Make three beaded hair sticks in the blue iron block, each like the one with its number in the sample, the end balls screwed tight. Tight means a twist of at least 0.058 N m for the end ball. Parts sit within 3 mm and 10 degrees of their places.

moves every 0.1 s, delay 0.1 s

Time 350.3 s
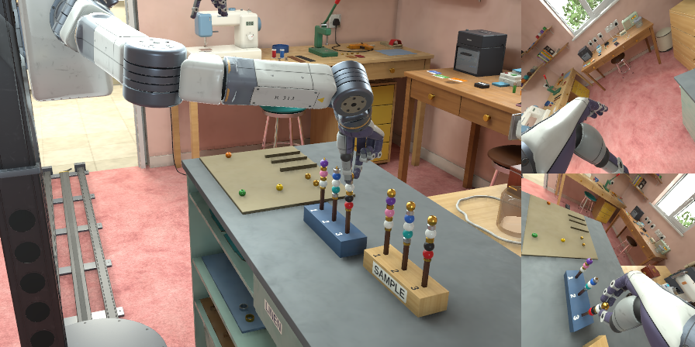C522 R548602514500600501538500593011t515534624i524560626m506560625r489540566l479539560e464544473 L458549723500600500422500437096t515512623i521394624m504394625r487393622l472396602e368537732

Rt501505498i499497499m500499499l500500499
Rt501513496i499495498m500497498r500500497l500500497
Rt502519493i498492497m500495496l501500497
Rm500493497r500500497
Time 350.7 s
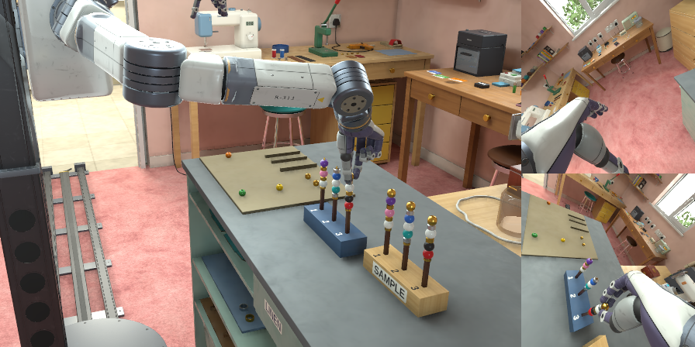C522 R548602514500600501538500593009t515533624i524558626m506558625r490540566l478539559e464544473 L458549723500600500422500437096t515512623i521394624m504394625r487393622l472396602e368537732

Rt502516494i498490496m499492496r500500497l501501497
Rt502515495r500500497
Rr500500497
Ri498491497r500500497l500500498
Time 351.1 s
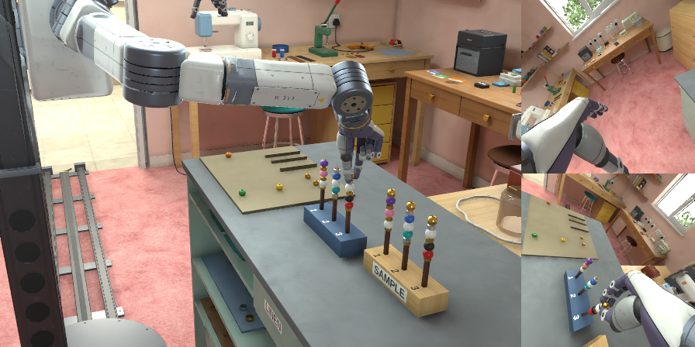C522 R548602514500600501538500593007t515536624i524558625m506558625r490540562l479540556e464544473 L458549723500600500422500437096t515512623i521394624m504394625r487393622l472396602e368537732

hold
R500500500499502500500t502516495m500493497r500501497l500500498
R501500501500505500500
R501500501500510500500
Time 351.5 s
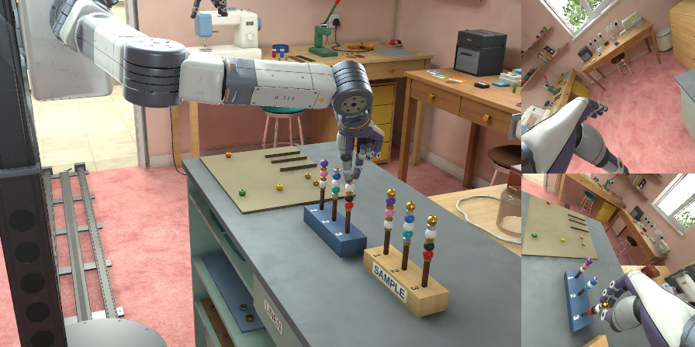C522 R548602514500600500538500592006t515536624i524558626m505558625r491540558l479540553e464544473 L458549723500600500422500437096t515512623i521394624m504394625r487393622l472396602e368537732

R501500501500515500500r499501499l500501499
R500500500500523500500
R499500500500532500500
R499500500500538500500i497490496r500501499l500501499
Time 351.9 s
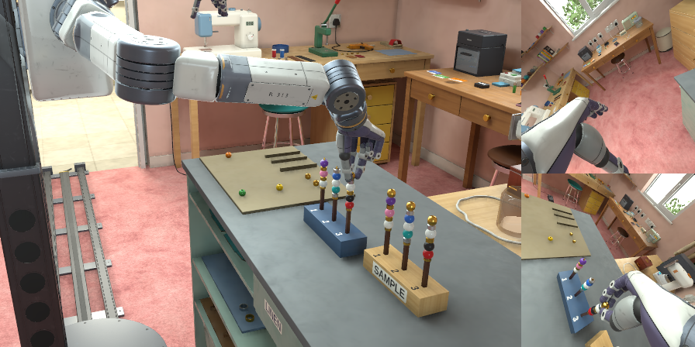C522 R549602514500600500555500584006t515536624i525558626m506558625r490542557l478541552e461542471 L458549723500600500422500437096t515512623i521394624m504394625r487393622l472396602e368537732

R499500500500540500500
R500500501500540500500
R500501501500540500500
R500500501500540500500
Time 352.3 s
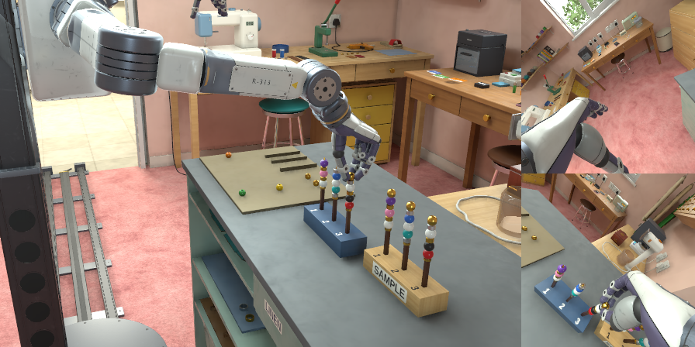C522 R548602514499600500588501548006t513536624i524557625m506558625r490542556l478542551e455538468 L458549723500600500422500437096t515512623i521394624m504394625r487393622l472396602e368537732

R500500501500541500500
R501500500500538499500t506516495i498491497r500501500
R501500500500529499500
R501500499500521499500
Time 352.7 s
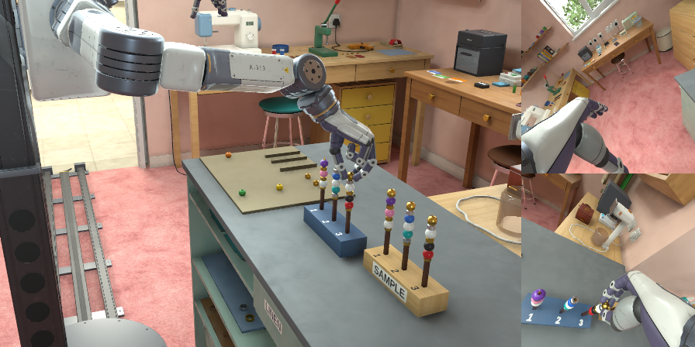C522 R548602514499600500600501499006t512536624i524557625m506558625r490543556l478542551e456539468 L458549723500600500422500437096t515512623i521394624m504394625r487393622l472396602e368537732

R501500500500515500500
R501500500500514500500
R500500500500514500500
R500500500500518500500t507516494m500491496
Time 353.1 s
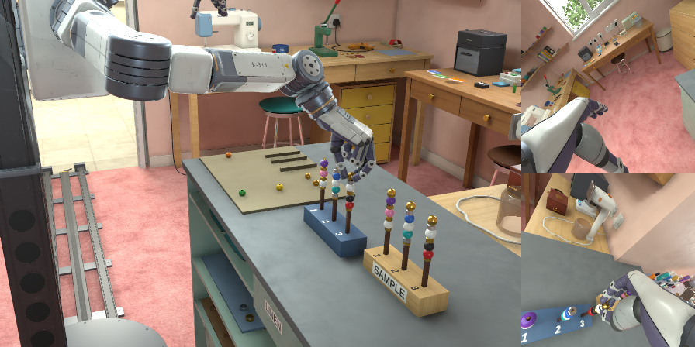C522 R548602514500600500597500475006t513536624i524556625m506559625r490543556l478542551e459541470 L458549723500600500422500437096t515512623i521394624m504394625r487393622l472396602e368537732

R500500500500527500500
R500501501500535501500
R501500501500540501500
R501500500500539500500e527514522
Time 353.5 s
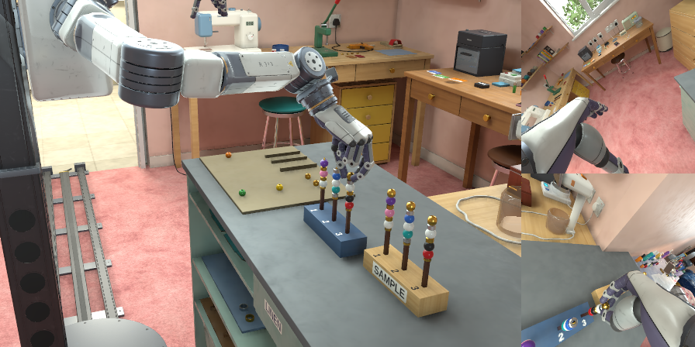C522 R548602514500600500584500446006t513536624i524556625m506559625r490543556l478542551e464545474 L458549723500600500422500437096t515512623i521394624m504394625r487393622l472396602e368537732

R501500500500533500500t508517494
R500500500499525500500
R500500500500517501500
R500500500500511500500
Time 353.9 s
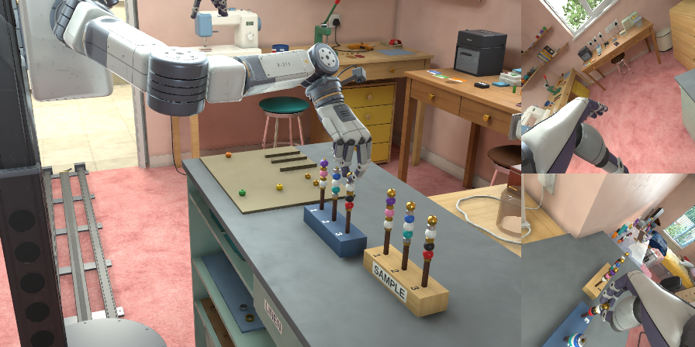C522 R549602515500600500553500415006t513536624i524556625m506559625r490543556l478542551e472550481 L458549723500600500422500437096t515512623i521394624m504394625r487393622l472396602e368537732

R500500500500508500500
R500500500500508500500
R500500500500498500500t509517494
hold
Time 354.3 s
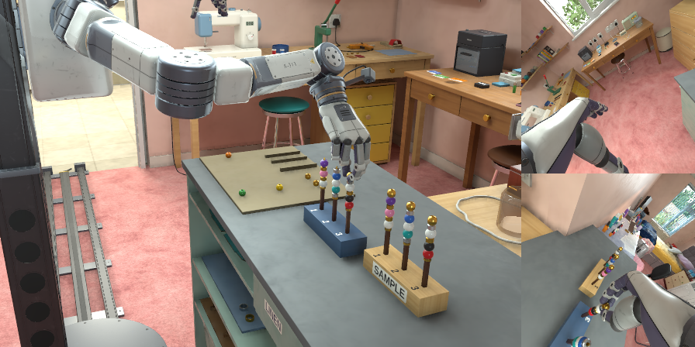C522 R549602515500600500542500409006t513536624i524556625m506559625r490543556l478542551e474551484 L458549723500600500422500437096t515512623i521394624m504394625r487393622l472396602e368537732

R499500500500496500500
hold
hold
hold
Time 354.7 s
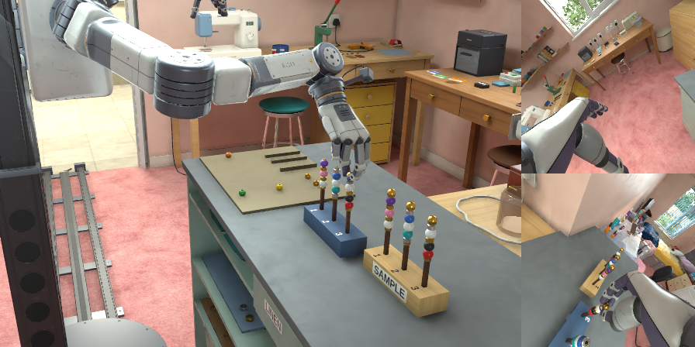C522 R548602515500600500546500411006t513536624i524556625m506559625r490543556l478542551e473551483 L458549723500600500422500437096t515512623i521394624m504394625r487393622l472396602e368537732

R500500499500494500500t510517494
R500500499500487500500
R500500499500484500500t504516494m499490495
R499500500500487500500t498508497i499497499m500493497
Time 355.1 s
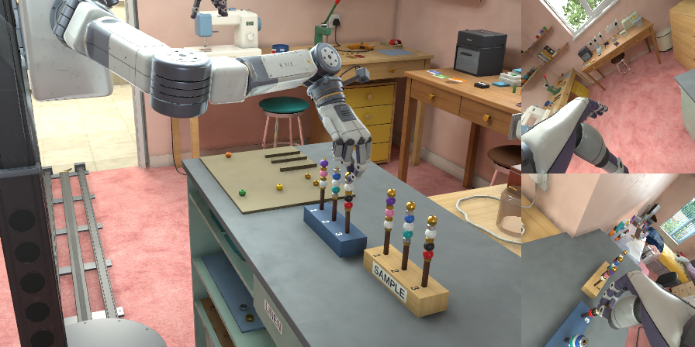C522 R549602515500600500554500416000t524544622i523552624m506556624r490543556l478542551e472550481 L458549723500600500422500437096t515512623i521394624m504394625r487393622l472396602e368537732

R499500500500492500500t497497501i501500500m500502501
Rt497493502i501502500m501507503
Rt497491502i500503500m500509502
Rt495485502i500510500m500511501r500498503l500499503
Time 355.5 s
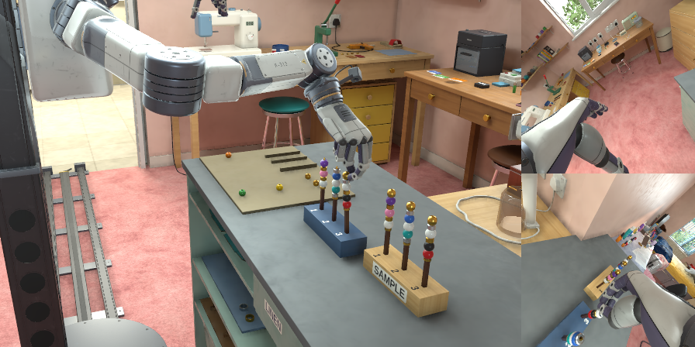C522 R549602515500600500562500422000t524542622i524556625m506557625r490543556l478542551e470549479 L458549723500600500422500437096t515512623i521394624m504394625r487393622l472396602e368537732

Rt492483502r500497504
Rt491485501i500508500r500498506l501498506
Rt495495500l500499503
Rt499501500l500500503
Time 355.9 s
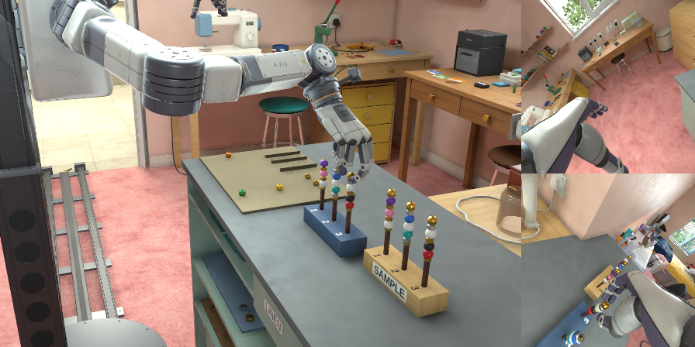C522 R548602515500600500562500422027t515524624i524565625m506567625r490540561l478540555e470549479 L458549723500600500422500437096t515512623i521394624m504394625r487393622l472396602e368537732

Rr500500502l500500502
Rr500500502
Rt500501500r500500502
Rr500500502l501500501
Rr500500502
Rt500504500i500497500m500496500l501499501
R501500499l500499501
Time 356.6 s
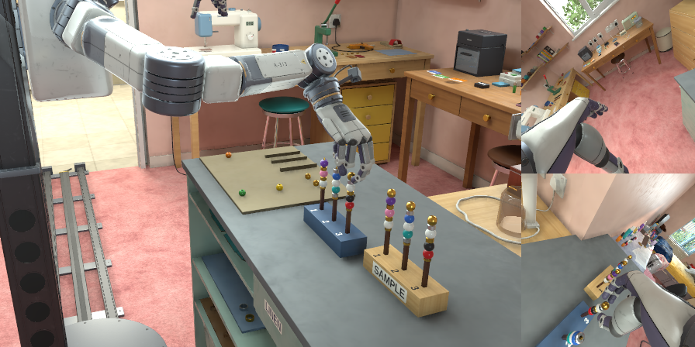C522 R548602515500600500562500422024t515527624i523566625m506567625r490540566l479540559e470549479 L458549723500600500422500437096t515512623i521394624m504394625r487393622l472396602e368537732

R501500498t500504500m500495500
Rt500504500i500497500m500495500
Rm500495500
Rt500504500i500497500m500495500
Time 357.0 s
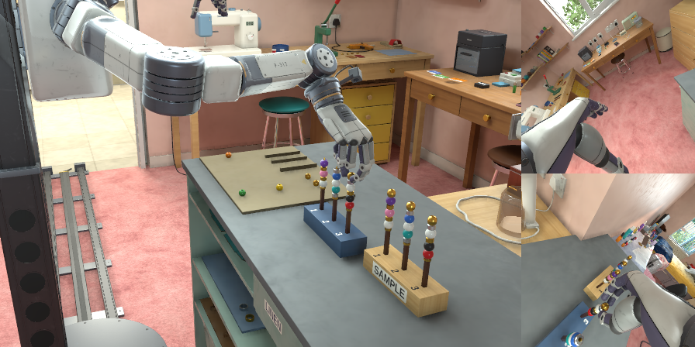C522 R549602514500600500562500422014t515532624i523562625m506560625r490540566l479539560e470549479 L458549723500600500422500437096t515512623i521394624m504394625r487393622l472396602e368537732

Rt500504500i500497500m500495500
Rt500499500i500497501m501500500
Ri500497501
Rt500503499i500501500m500498499
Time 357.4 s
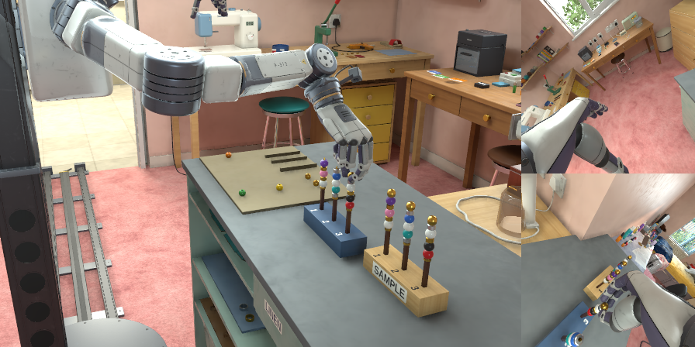C522 R549602514500600500562500422011t515532625i524560626m506558626r490540566l479539560e470549479 L458549723500600500422500437096t515512623i521394624m504394625r487393622l472396602e368537732

Rt500509498i500500499m499495499r500500499l500500499
Rt501511497i500499498m499494498r500500497l501500497
R500500500500503500500t500507498m500496498
R499500500500508500500i499496499r500500497
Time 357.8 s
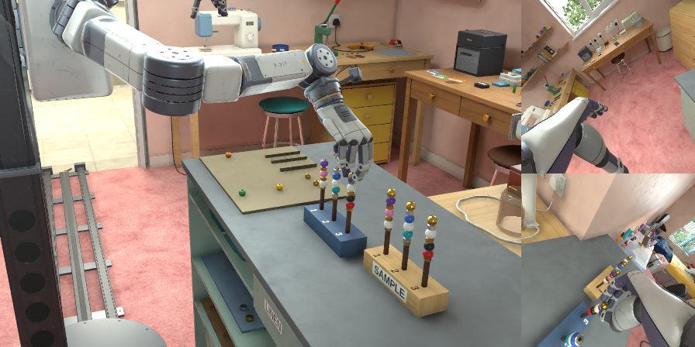C522 R549602514500600500562500422009t516535624i524560625m506557626r490540565l479539558e470549479 L458549723500600500422500437096t515512623i521394624m504394625r487393622l472396602e368537732

R500499501500513500500t500507498m500496498r500500497l500500497
R500499501500517500500
R501500502500519500500r500500497
R500500501500520500500t501508498r500500497l501501498
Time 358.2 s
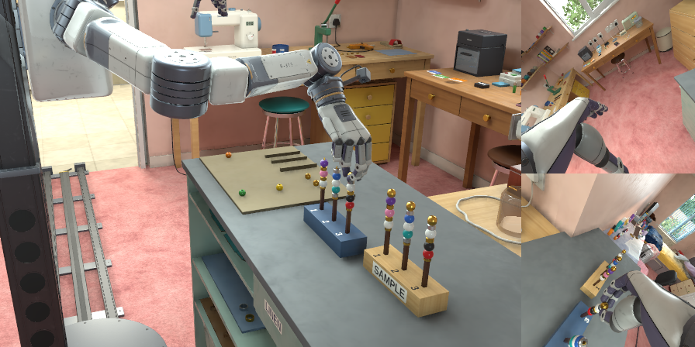C522 R548602514500600500547500412008t515535624i523560625m506557625r490540561l479539555e472551482 L458549723500600500422500437096t515512623i521394624m504394625r487393622l472396602e368537732

R500500501500521500500m500495498l501501498
R500500500499521500500r500501498
R500500500499520500500r499501498l500501499
R500500500500518500500e512501513
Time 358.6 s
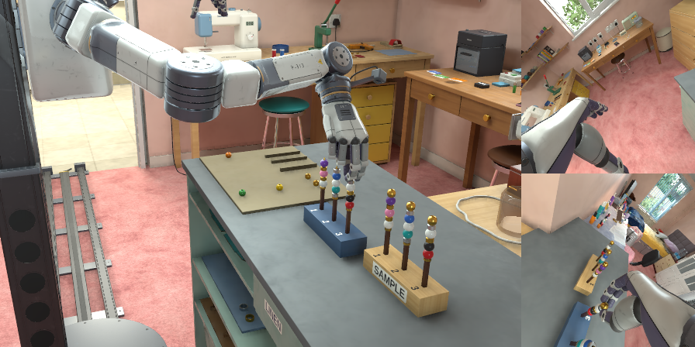C522 R548602514500600500522500403008t514535624i523559625m506557625r491541558l479540552e477553487 L458549723500600500422500437096t515512623i521394624m504394625r487393622l472396602e368537732

R500500500500514500500
Rt503508498r500501499l500501499
Rt502504499i500498499m500498499
Rt500499500i500499500m500501500r500499500l500499500
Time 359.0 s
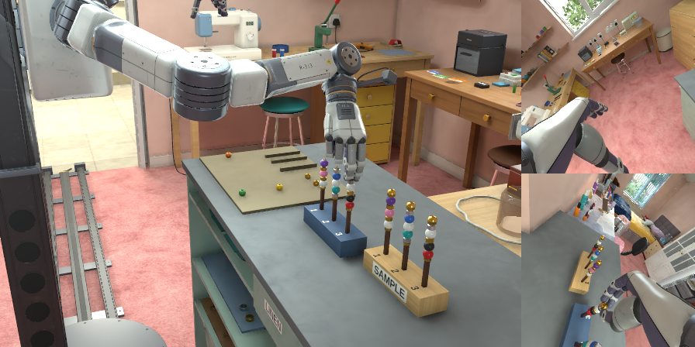C522 R548602514501600500507500400007t513535624i524559625m506556625r490541557l478541551e480554491 L458549723500600500422500437096t515512623i521394624m504394625r487393622l472396602e368537732

Rt500498500i500502500m500503500r500499501l500499501
Rt500496500i500504500m500505500
Rt501493500i500508500m500510500r500500502l501500502
Rt501494500m500508500r500498503l500500502
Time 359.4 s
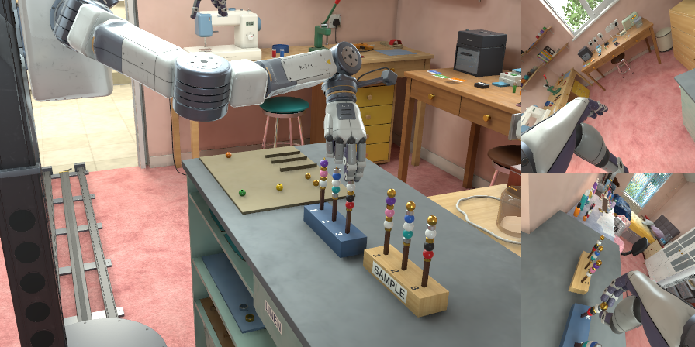C522 R549602514501600500507500400014t513532624i524562625m506560625r490541558l478540552e480554491 L458549723500600500422500437096t515512623i521394624m504394625r487393622l472396602e368537732

Rt501497500i500503500r500500505l501499505
Rt501499500r500500504l500499504
Ri500499500r500500503l500500503
Rr500500502l500500502
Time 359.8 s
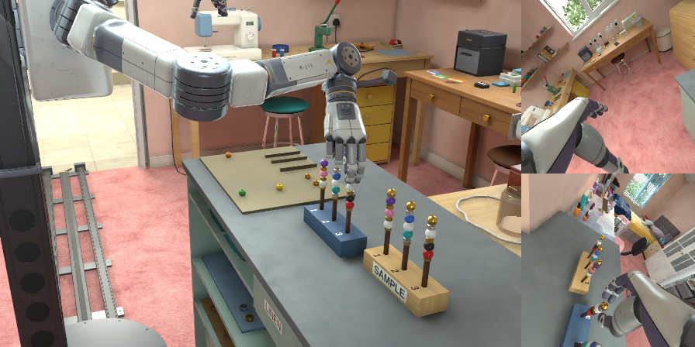C522 R548602514500600500507500400024t515527624i524567625m506567625r490540563l478539557e480554491 L458549723500600500422500437096t515512623i521394624m504394625r487393622l472396602e368537732

Rr500500502
Rr500500502
Rr500500502l500500501
R500500500500499500500
R500500500500492500500t501505499i500498499m500498499r500501500
R500500500500484500500t501500500i500501500m500501500
R500500500500473500500t501504500i500499500m500499500
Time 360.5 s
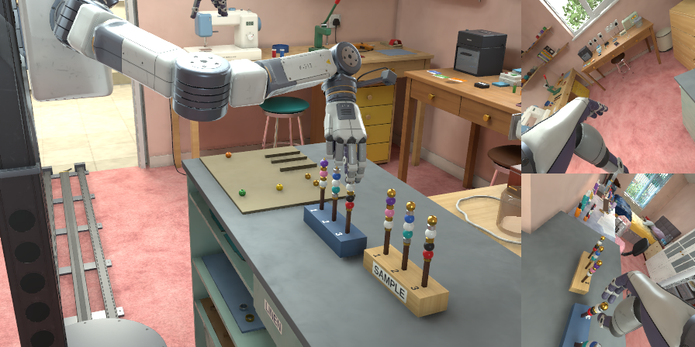C522 R549602515500600500510500401023t515528624i524566625m506566625r490540566l478539559e479554490 L458549723500600500422500437096t515512623i521394624m504394625r487393622l472396602e368537732

R500500500500466500500t500501501i500498501m500497501
R500500500500467500500t500502500i499500500m500499500
R500500499500474500500t500506498i499497499m500496499r500500498l501500499
R500500500500485500500t500502500i500499500m500499500r500500501l501500500
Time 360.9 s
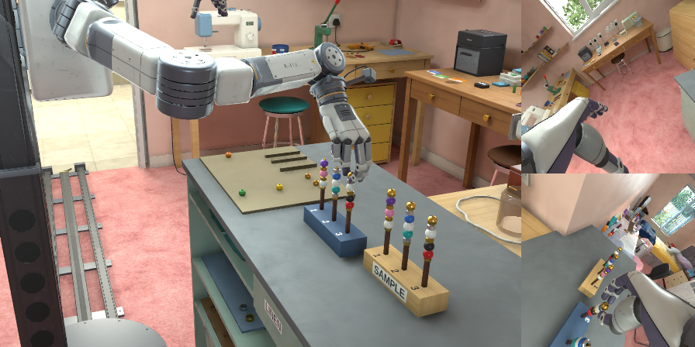C522 R549602514500600500542500409019t516530624i524565625m506564625r490540565l478539559e473551483 L458549723500600500422500437096t515512623i521394624m504394625r487393622l472396602e368537732

Rt500505499i500497500m500497500r500500499l500500499
Rt500507498i500496499m500496499r500500497l500500497
Rt499502500i500497500m500496500r500500501l500500501
Rt499496501i501501500m500496500
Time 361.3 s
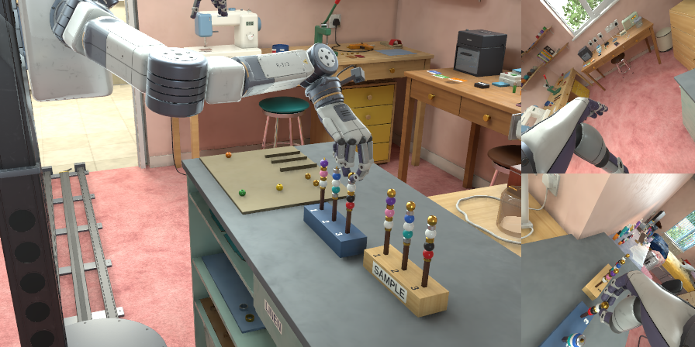C522 R549602514500600500558500419011t516536623i523562625m506561625r490540564l479540558e471550480 L458549723500600500422500437096t515512623i521394624m504394625r487393622l472396602e368537732

Rt500499500i500501500m499500500r500500502
Rt501506498i500499499m500500499r500500498l500500499
Rt501505499r500500497l500500497
R500500500500505500500t500502500i500499500m500499500r500500497
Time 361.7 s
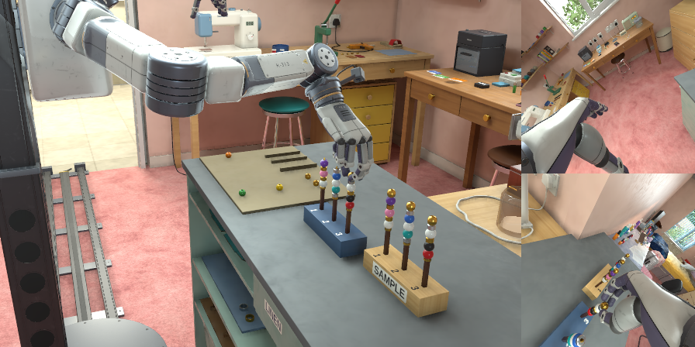C522 R549602514500600500558500419012t515534624i524562625m506560625r490540566l479539559e471550480 L458549723500600500422500437096t515512623i521394624m504394625r487393622l472396602e368537732

R500500500500510500500t500502500i500498500m500498500r500500497l501500498
R500500501500516500500t500503499i499497500m500497499r500500497l501501498
R500501500500518500500t501504499r500500497l501501498
R500501501500520500500t501505499m500497499r500500497l500500498
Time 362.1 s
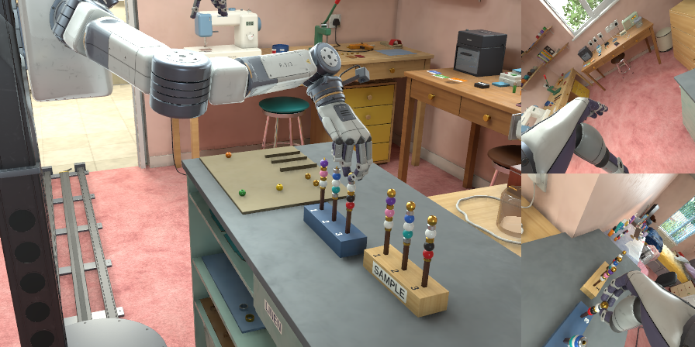C522 R549602514500600500549500413009t515536623i524561625m506559625r490540561l479540556e473551482 L458549723500600500422500437096t515512623i521394624m504394625r487393622l472396602e368537732

R500500500500521500500t501506498i500497499l500500498
R500500500500521501500t502507498r500501498l500500498
R500501500500520501500t502507498i500496499m500497499l500501498
R500501500500519500500t502508498i499496499m500496499r499501498e511502513
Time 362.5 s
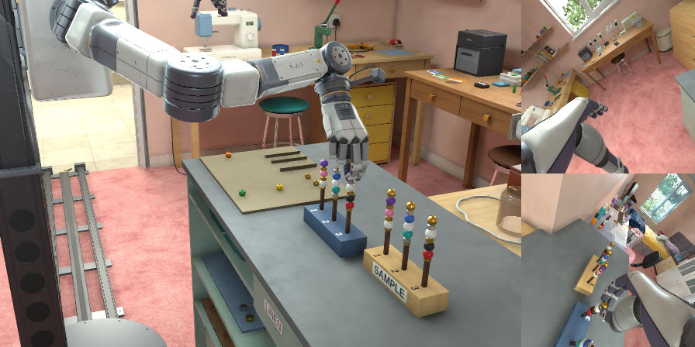C522 R548602515500600500524500403008t514537623i524561625m506559625r491540558l479540553e477554487 L458549723500600500422500437096t515512623i521394624m504394625r487393622l472396602e368537732

R500501500500517500500t503508498r499501498l500501499
R501501500500511500500i499496499l500501499
Rt503506498i499497499
Rt501502500i500499500m500499500r500500501
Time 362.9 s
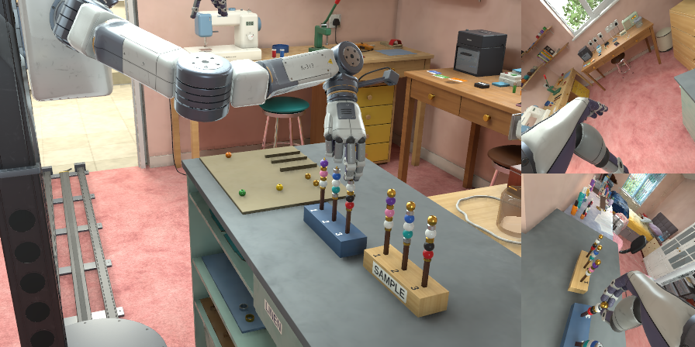C522 R548602515500600500503500400007t513537623i524560625m507558625r490542556l478541551e481554492 L458549723500600500422500437096t515512623i521394624m504394625r487393622l472396602e368537732

Rt500499500i500501500m500501500l500499501
R500501500t500497500i500504500m500504500
Rt500495500i500506500m500506500
Rt501493500i500506500m500507500r500499504l501499503
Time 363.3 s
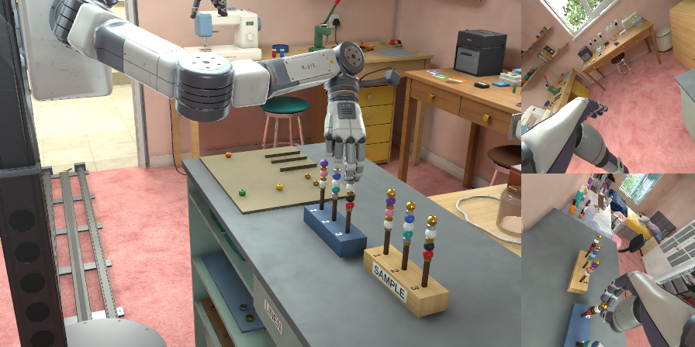C522 R549602515500600500502500400010t513535624i524562625m507560625r490542557l478541552e481555492 L458549723500600500422500437096t515512623i521394624m504394625r487393622l472396602e368537732

Rt502494500i500502500l501499504
Rl500499503
Rt501498500r500500502l500500502
Rt500499501r500500502l500500502
